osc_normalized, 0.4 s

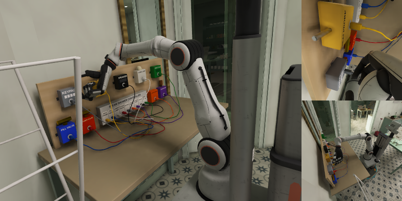R 717 155 300, 43 90 -6, -6 -4 -100, 21, tips 24 37 155, 24 96 156, 9 62 105, -14 57 94, -31 55 85. Base. Camera -176 591 485, 65 -70 -30, -75 -65 -10

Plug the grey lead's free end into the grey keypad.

[-0.394, -0.024, 0.335, 0.000, 0.000, 0.000, 0.69, 0.000, 0.000, 0.000, 0.000, 0.000, 0.000, 0.000, 0.000, 0.000, 0.000, 0.000, 0.000, 0.000, 0.000, 0.000, 0.000, 0.000, 0.000]
